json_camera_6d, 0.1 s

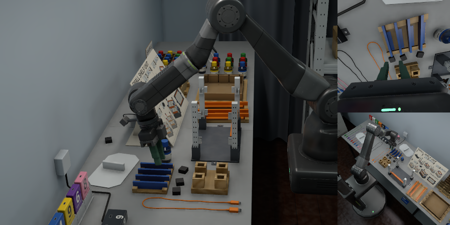R -30 151 1623, 25 90 35, 30 -42 86, 28. Base. Camera 936, -5 -91 -42
{"arm": {"position": [-0.030, 0.151, 1.623], "rotation": [-0.919, 0.113, 0.376, 0.300, -0.416, 0.859], "gripper": 0.028}, "base": [0.000, 0.000, 0.000]}

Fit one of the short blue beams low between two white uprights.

{"arm": {"position": [-0.041, 0.179, 1.626], "rotation": [-0.948, 0.159, 0.274, 0.184, -0.427, 0.886], "gripper": 0.028}, "base": [0.000, 0.000, 0.001]}
